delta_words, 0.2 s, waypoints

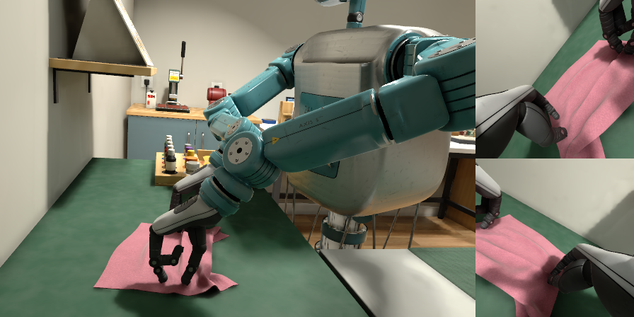R -73 317 700, 2 98 -20, -100 2 0, 0, tips 16 50 122, 16 65 125, 7 45 63. L -70 314 510, 1 100 -7, 100 -1 1, 9, tips 15 -29 124, 16 -65 125, 6 -43 72. Base. Camera 1131, 2 22 97, 100 -9 0

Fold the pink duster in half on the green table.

R right 0 tipaway 0t501512494i502484495m500499501 L down 1 tipleft 1 open 3t500503500i500498500m500500502 B500500500
